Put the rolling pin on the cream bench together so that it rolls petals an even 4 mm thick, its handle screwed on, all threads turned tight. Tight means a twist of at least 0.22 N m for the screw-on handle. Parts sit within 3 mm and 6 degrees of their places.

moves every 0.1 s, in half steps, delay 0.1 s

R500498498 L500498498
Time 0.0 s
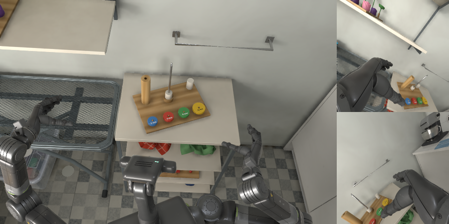C555 R578728380452534581583487554096t515488623i521606624m504606625r487607622l472604602e635768310 L421719396580537547548507413096t515512623i521394624m504394625r487393622l472396602e385779330

R501494496 L501492496
R501482494e501484484 L503480493e503484493
R504468489502500502500e499464455 L502464491502500502500e505468487
R508446478507500503500e501452443 L502450489e510454478
R515426462509500504500e504450452 L502444489e512446477
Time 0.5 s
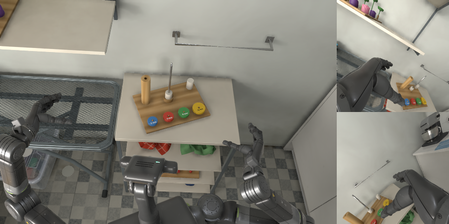C555 R579723379452533582583487554096t515488623i521606624m504606625r487607622l472604602e635765306 L422714395580537547548508413096t515512623i521394624m504394625r487393622l472396602e385775329

R520410451511500504500e507452466 L501440496e512440481
R518416453511500504500e509458476 L500448500500500500500e513446485
R516426460511500504500e509462477 L500452500e513450483
R514432462509500504500e510464479 L500456498e512454481
R514436464509500504500e510464479 L500456498e512454481
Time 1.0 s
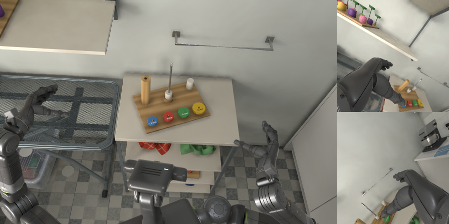C555 R583702368451523584584485553096t515488623i521606624m504606625r487607622l472604602e637752296 L422699394580537547548509413096t515512623i521394624m504394625r487393622l472396602e389759323

R514438464509500504500e510464481 L500456498e512454483
R514434464509500504500e510462481 L500454500e512450483
R514434464509500504500e508460482 L498454500e512450483
R512436464509500502500e508460482 L498456500e513452485
R511438467507500503500e508462482 L498456500e513452485
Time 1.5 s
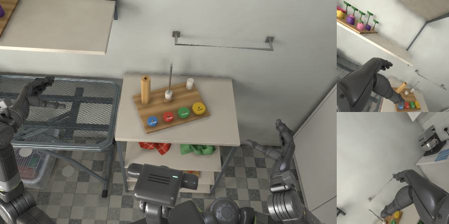C555 R587687360451515586584484551096t515488623i521606624m504606625r487607622l472604602e639744292 L422689394580537547548509413096t515512623i521394624m504394625r487393622l472396602e391749320

R511442469507500503500e506462484 L498458500e511452487
R511440471507500502500e506464484 L497458503e511452487
R511440471507500502500e507464486 L497458503e512452489
R510444473507500502500e507464486 L499460502e512454489
R510444475507500502500e507462486 L497460503e512452491
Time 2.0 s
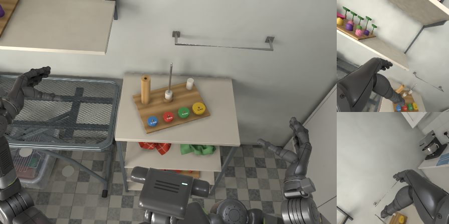C555 R590672352450509586585483550096t515488623i521606624m504606625r487607622l472604602e640734288 L422679394580537547548509413096t515512623i521394624m504394625r487393622l472396602e394737317

R509446477505500503500e505464488 L497462505498500499500e512452491
R506456482505500503500e506468490 L497468505e510460491
R502472489e502480493 L497482505e508474492
R499486496 L497494505e505490497
hold
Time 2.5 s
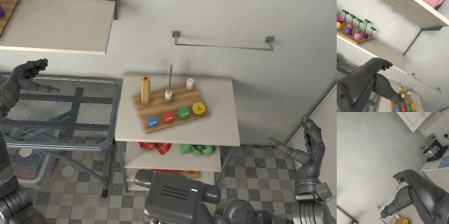C555 R592662348450505587585483550096t515488623i521606624m504606625r487607622l472604602e642727285 L422672395580537547548507412096t515512623i521394624m504394625r487393622l472396602e397727314

hold
hold
L498496500
hold
Rm500499500
Ri498500500m500485500r500492501l500499501
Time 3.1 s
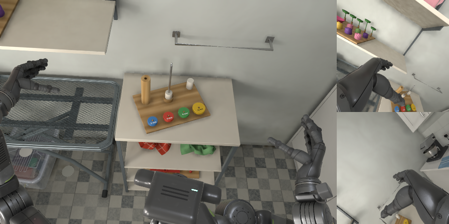C555 R592662348450505587585483550096t515488623i521606624m504606625r487607622l472604602e642726285 L421672395580537547548507413096t515512623i521394624m504394625r487393622l472396602e397727314

Ri496500500m500453485r500462496l502480507
Ri495500500m501446465r502438471l505448498
Rm502460454r502448450l507438471
Ri498500500m502484466r503476452l505461452
Rl502488464
